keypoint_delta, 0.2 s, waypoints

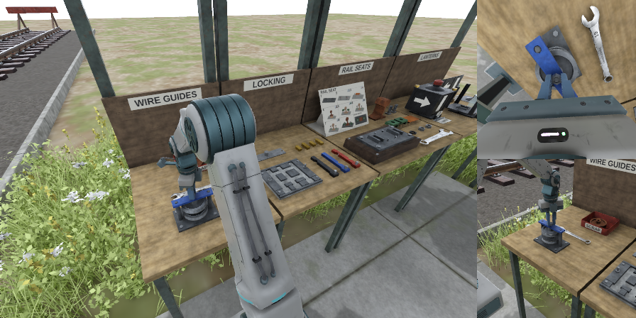R -175 580 553, 0 100 0, -1 0 100, 18. Base. Camera 1504, 0 60 80, 100 0 0

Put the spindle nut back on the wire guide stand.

R501496500495501487500500517 B500500500
